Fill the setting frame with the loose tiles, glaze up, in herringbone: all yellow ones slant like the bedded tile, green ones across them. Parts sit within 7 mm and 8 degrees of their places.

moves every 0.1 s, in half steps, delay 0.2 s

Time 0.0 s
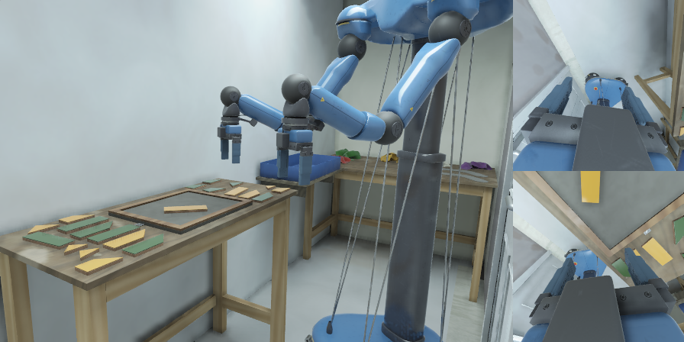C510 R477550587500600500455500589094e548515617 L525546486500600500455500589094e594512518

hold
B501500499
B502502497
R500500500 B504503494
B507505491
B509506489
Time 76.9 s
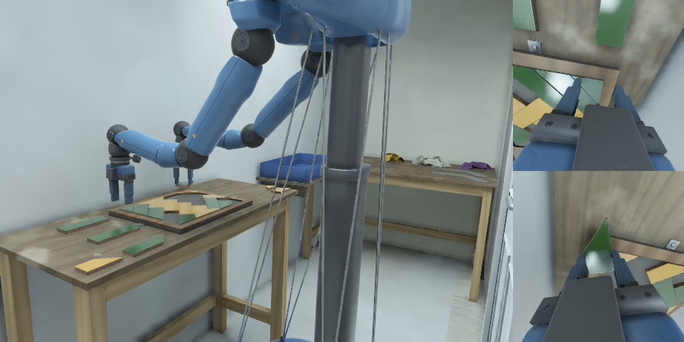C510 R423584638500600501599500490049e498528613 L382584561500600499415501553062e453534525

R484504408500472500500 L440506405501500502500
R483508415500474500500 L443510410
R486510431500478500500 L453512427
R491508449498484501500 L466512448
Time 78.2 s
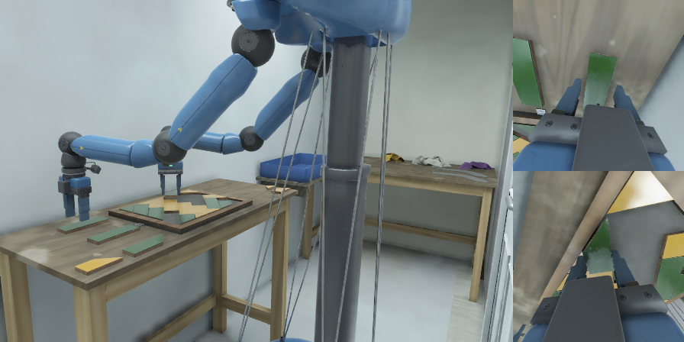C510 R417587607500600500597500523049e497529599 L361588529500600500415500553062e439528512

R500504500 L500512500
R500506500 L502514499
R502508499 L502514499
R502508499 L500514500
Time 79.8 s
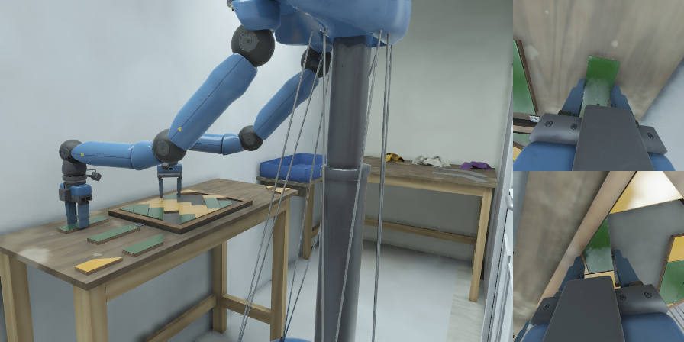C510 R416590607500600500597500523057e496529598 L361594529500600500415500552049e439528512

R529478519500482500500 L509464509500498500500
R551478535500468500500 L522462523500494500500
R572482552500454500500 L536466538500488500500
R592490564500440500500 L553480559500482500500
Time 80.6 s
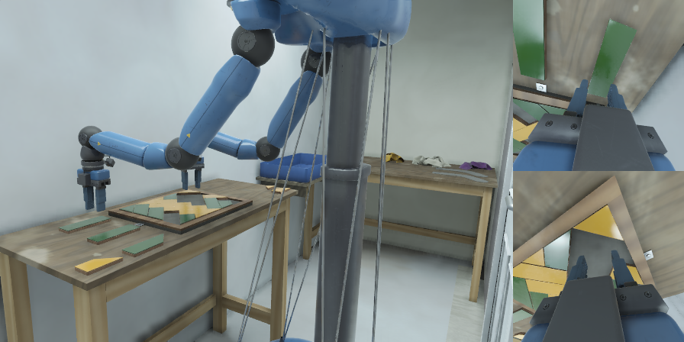C510 R438584623499600500574501567047e515540602 L373584541500600500408500540039e449534516

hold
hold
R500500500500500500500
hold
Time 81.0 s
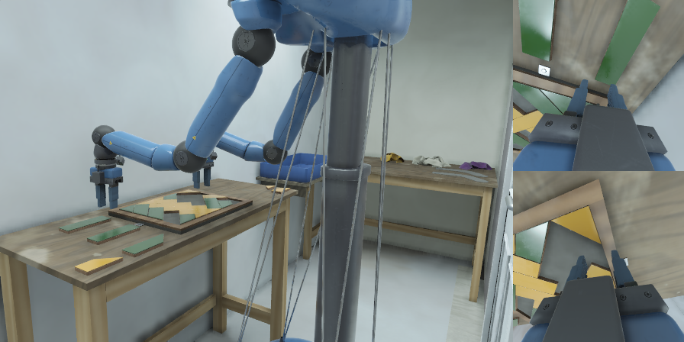C510 R445584627500600500563500577047e519542603 L378584547500600500407500536039e452536518

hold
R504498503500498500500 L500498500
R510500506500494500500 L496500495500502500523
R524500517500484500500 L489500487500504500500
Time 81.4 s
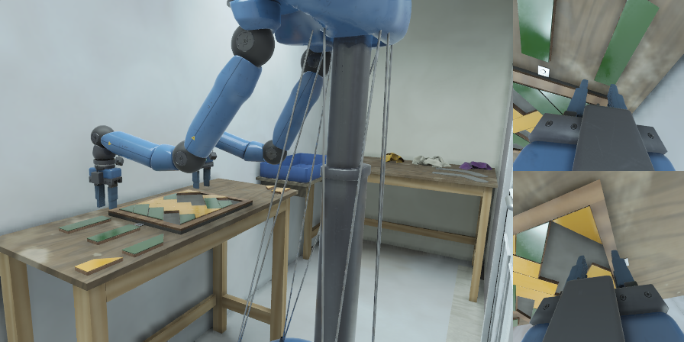C510 R445584627500600500563500577047e519542603 L378584546500600500407500536039e452536518

R543498528500472500500 L484498481500506500500
R564498544500458500500 L479498475500508500500
R582500558500448500500 L474498470500510500500
R589500563500442500500 L470498466500512500500
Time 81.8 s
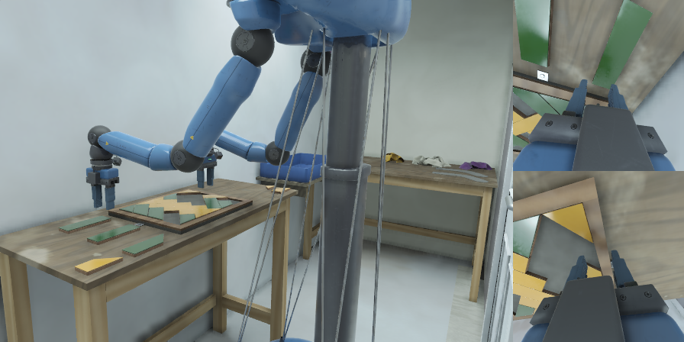C510 R452584632500600500549500587047e526545604 L375584543500600500408500539056e449534517

R593500566500440500500 L466500463500512500500
R593500566502438499500 L466506463500512500500
R594500565502438499500 L470510466500510500500
R595500567502438499500 L475512472501508502500
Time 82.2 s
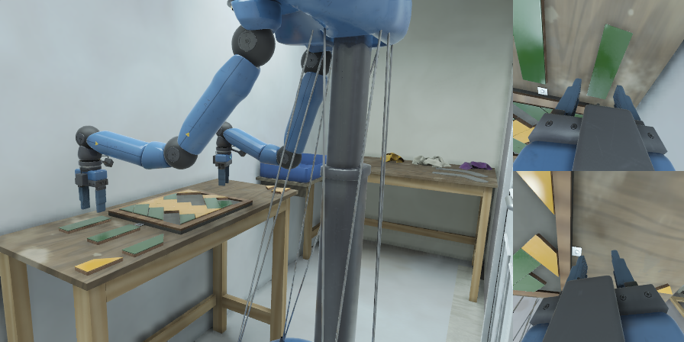C510 R469584645499600500513500599047e535547604 L369584537500600500411500546062e445532515

R596500569502438499500 L480512478499506503500
R595500567502438499500 L490510489498504501500
R593502568500438500500 L496506495500502500500
R591506567499440498500
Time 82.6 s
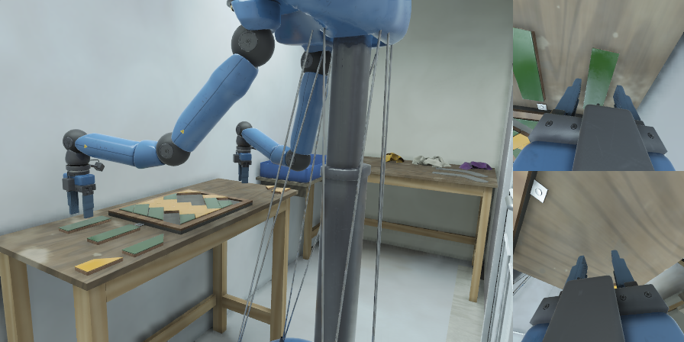C510 R490584659499600500466500594047e543548603 L363587530500600500415500552062e441530513

R586510562501444497500
R569514551502454499500
R552514537502464499500
R531510523502478499500
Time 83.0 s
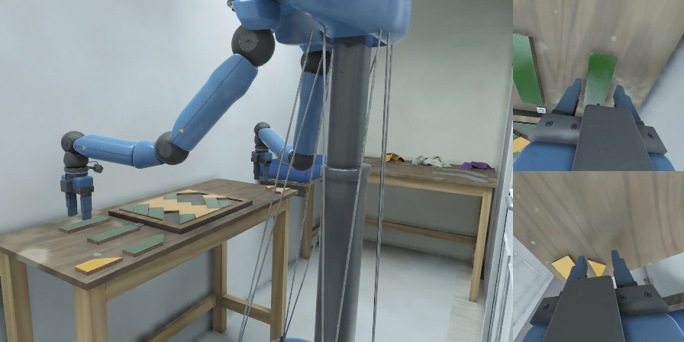C510 R512586674499600499426500567047e547548606 L362588530500600500415500553062e441529513

R515506513502490499500
hold
hold
R500500500
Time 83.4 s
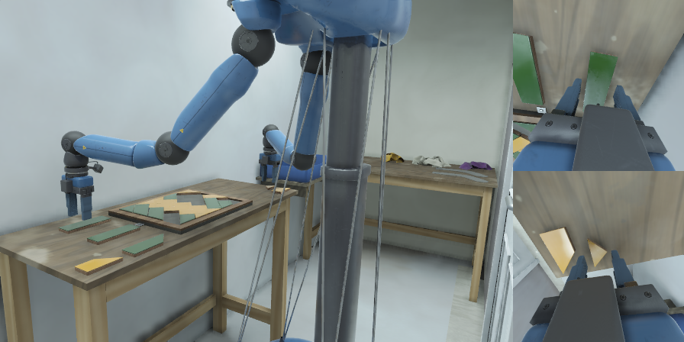C510 R518588679499600500417500556047e548548607 L362588530500600500415500553062e441529513

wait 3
R499500498 L499500498
R497500499
R497500499
hold
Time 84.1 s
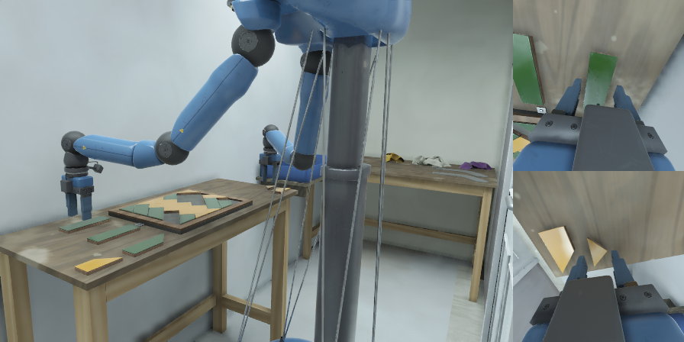C510 R518588679500600500417500555047e548548607 L362588530500600500415500553062e441529513

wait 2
L502502499
L502508499
L500514500
L500516500
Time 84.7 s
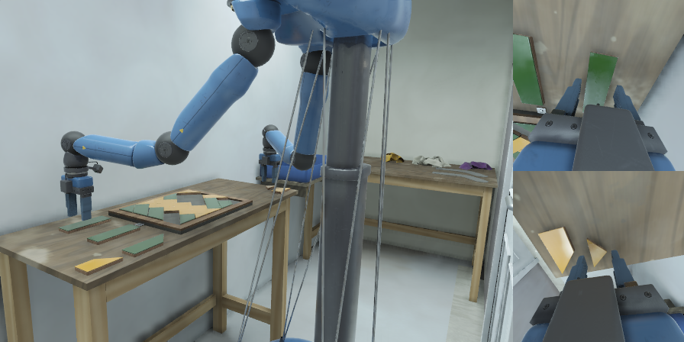C510 R518588679500600500417500555047e547548607 L362588530500600500415500553062e441529512

L500516500
L500518500
L500514500
L500508500500500500477
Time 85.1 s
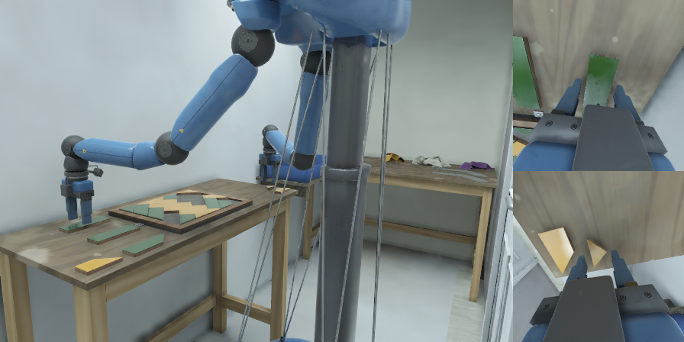C510 R518588679500600500417500555047e547548607 L362591530500600500415500553062e441529513

hold
hold
L500500500
hold
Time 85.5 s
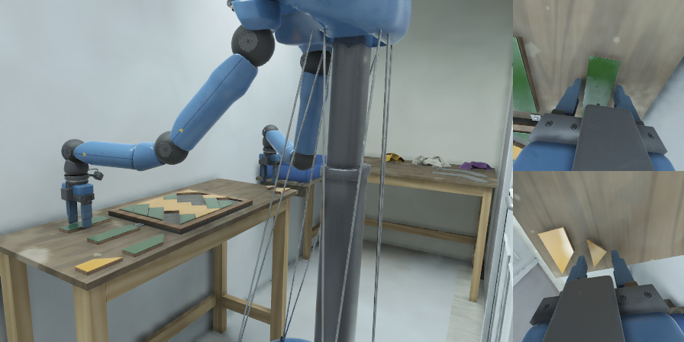C510 R518588679500600500417500555047e547548607 L362594530500600500415500553055e440529513

hold
L500498500
L500492500
L500484500
L504472503
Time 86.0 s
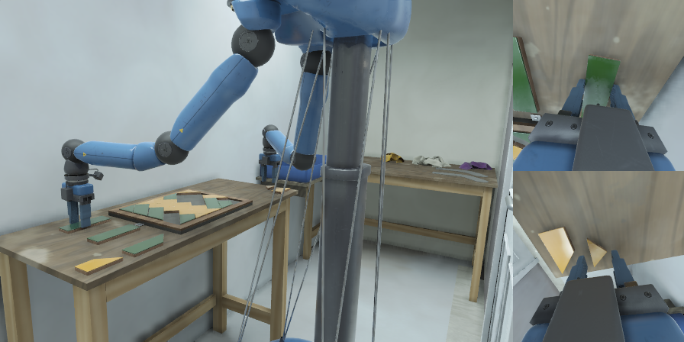C510 R518588679500600500417500555047e547548607 L362593530500600500415500553049e440529513

L512464510500498500500
L524462526500492500500
L539468543500486500500
L560480564500480500500
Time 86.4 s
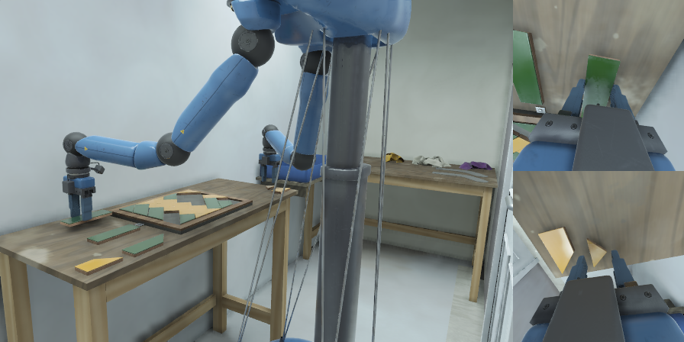C510 R518588679500600500417500555047e547548607 L365587532499600500414499551049e443531513

L575490581500476500500
L585496592499474498500
L587498595501472497500
L587498595502470499500
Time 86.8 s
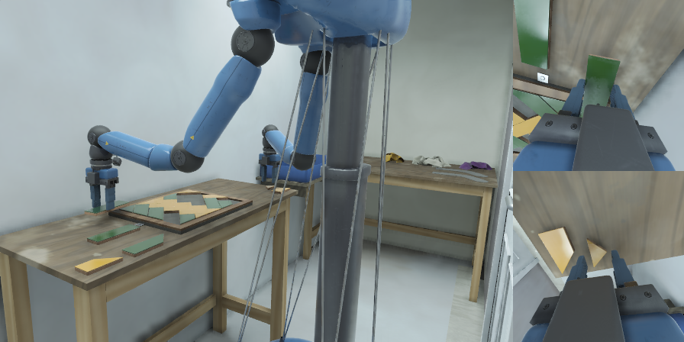C510 R518588679500600500417500555047e547548607 L378584547499600499407499537049e451535517

L589498595500470500500
L589500595500470500500
L589500595502470499500
L587500595502472499500
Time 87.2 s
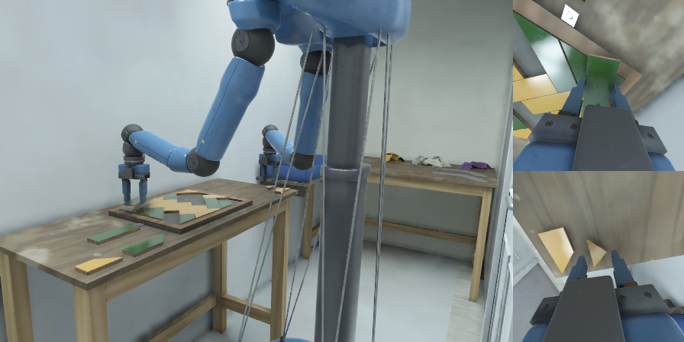C510 R518588679500600500417500555047e547548607 L398584568499600499401499515049e462539523

L587500595502472499500
L583502593502472499500
L578506586502474499500
L565508568500478500500
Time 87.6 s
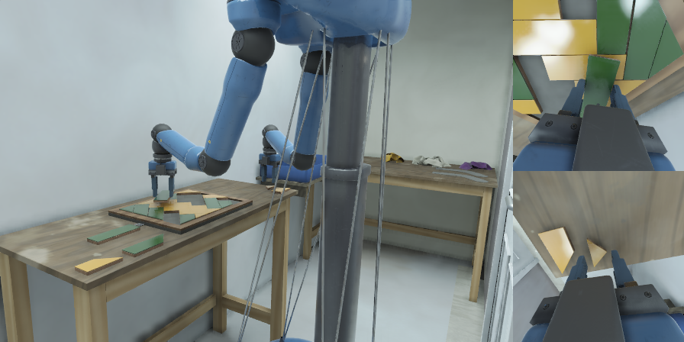C510 R518588679500600500417500555047e547548607 L417584589500600499400499493049e469540530

L547508550500484500500
L528508531502490499500
L513504514
L504502505502498499500
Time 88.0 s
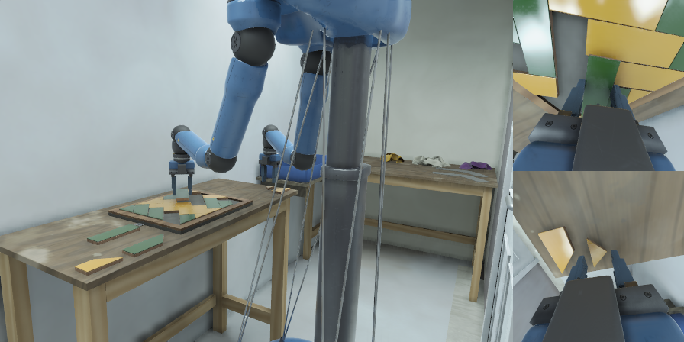C510 R518588679500600500417500555047e547548607 L430586603500600499402499479049e473539536

hold
hold
hold
R500502500 L497498499
R500504500
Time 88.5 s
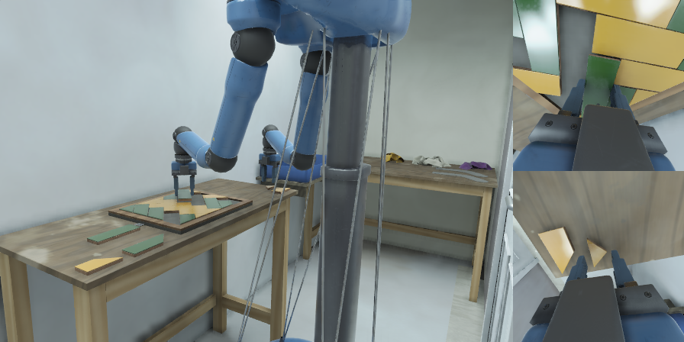C510 R518588679500600500417500555047e547548607 L431587604500600500403500477049e474539537

R500508500 L500502500
R501512497 L500506500
R501514497 L500508500
R500514500 L499508498
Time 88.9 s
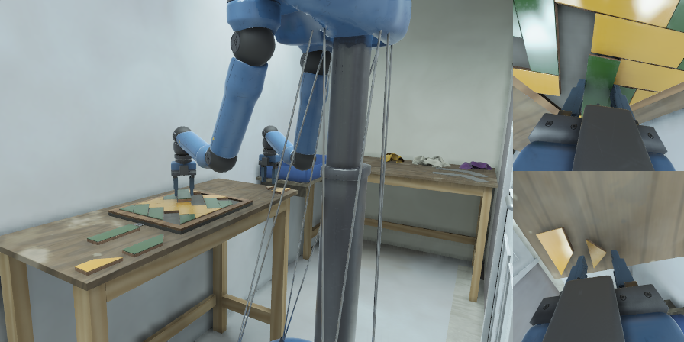C510 R518590679500600500417500555047e548548607 L431588604500600500403500477049e474539537

R500514500 L499508498
R500514500 L499506498
R500510500 L499502498
R500506500
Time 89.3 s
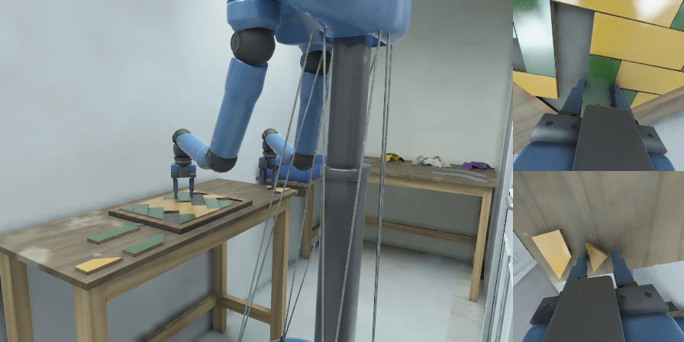C510 R518593679500600500417500555047e548548606 L430590603500600500403500477049e474539537

hold
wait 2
R502498499500500500477 L500500500500500500510
L500500500500500500508
hold
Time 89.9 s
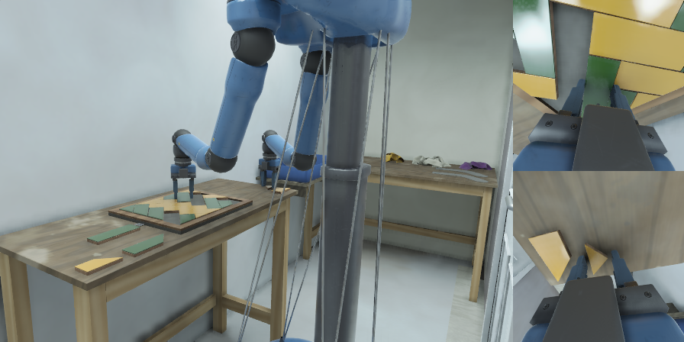C510 R517594679500600500417500555047e548549606 L430590603500600500403500477049e474539537

hold
hold
hold
R500496500 L501496497
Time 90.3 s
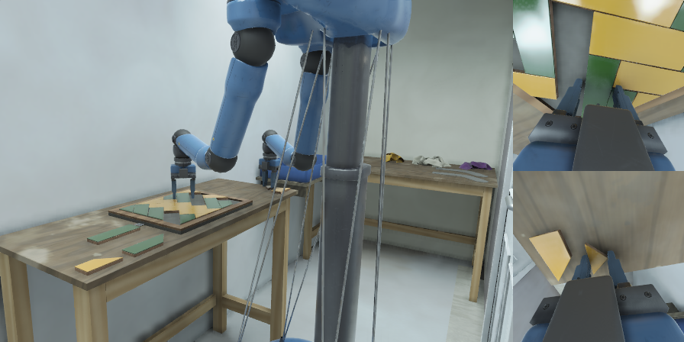C510 R518594679500600500417500555033e548549606 L430590603500600500403500477057e474539537

R500488500 L501492497
R499478498 L496486493500502500505
R496470493 L493482481500504500500
R490466480 L484480459500510500500
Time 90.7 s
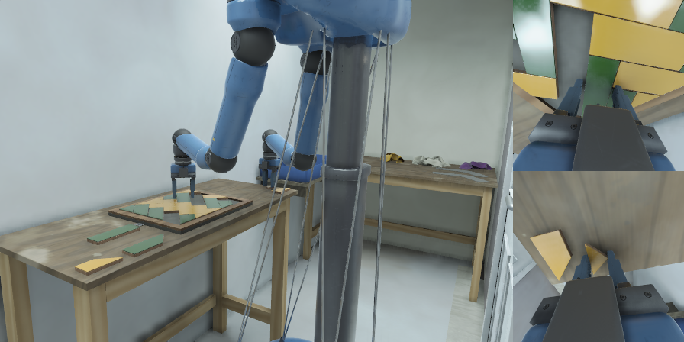C510 R518592679500600500417500555033e548549606 L430589603500600500403500477057e474539536

R484466463 L475480435500516500500
R475472441 L466484412500520500500
R464484417 L461492397500524500500
R457494403500498500500 L458498387498526501500
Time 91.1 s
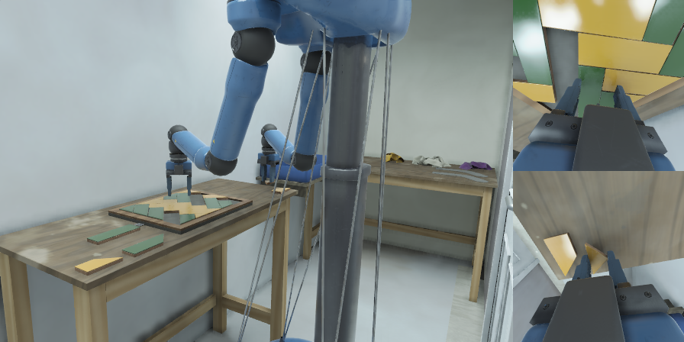C510 R515585673500600500417500555033e549549602 L426585592500600500401500486062e474542529

R455498399 L457500385498526501500
R454500398498498501500 L456500388500528500500
R453502396 L456500388500528500500
R453502396 L455498386498526501500
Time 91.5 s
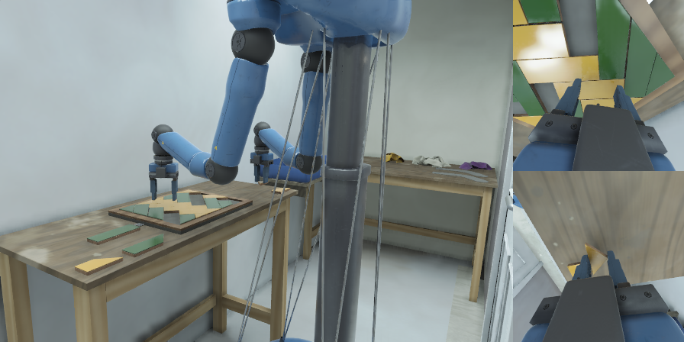C510 R505584652500600501416500555033e554550591 L416584567500600500400500506062e476546517

R453500396498498501500 L456500388498526501500
R453500394 L456500388498528501500
R453502396 L455502386498528501500
R454504398498498501500 L456504388498526501500
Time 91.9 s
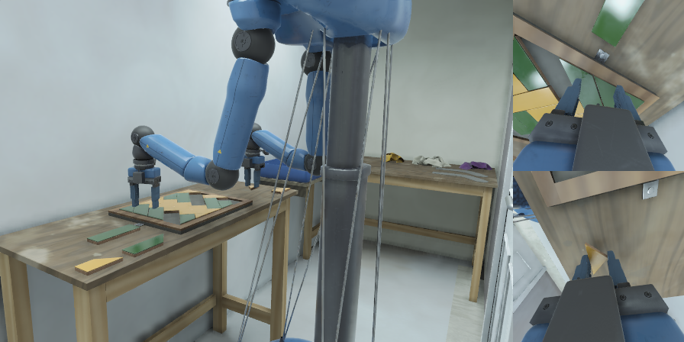C510 R496584632500600501416500554033e559550588 L408584546500600501403500524062e476547511

R453506400 L457508394498526501500
R460508413 L461512408498522501500
R469510433 L468514426498518501500
R478510455 L481512452500512500500
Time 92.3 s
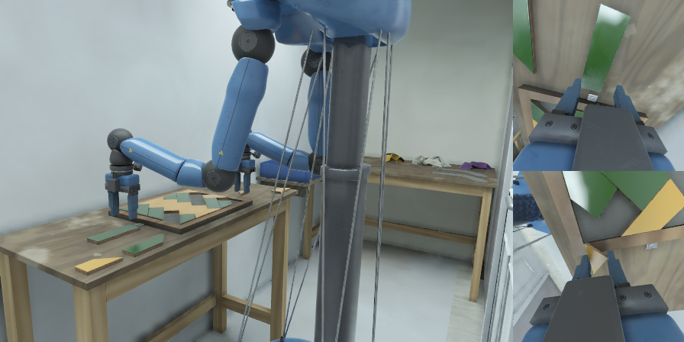C510 R486585609500600501415499553033e560550590 L398585521500600500410499544062e474547505

R487508478 L490508476500506500500
R496506491 L496504491
hold
L500500500
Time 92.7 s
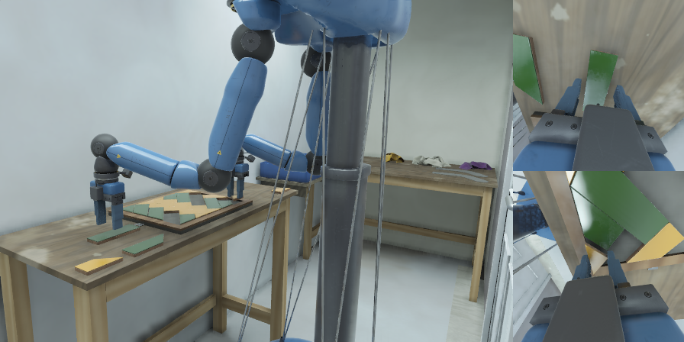C510 R481587598500600500415500553033e558550592 L394588509500600501415499552062e472546502

hold
hold
R497500499500498500500 L500502500
L500506500
R500504500500498500500 L500510500
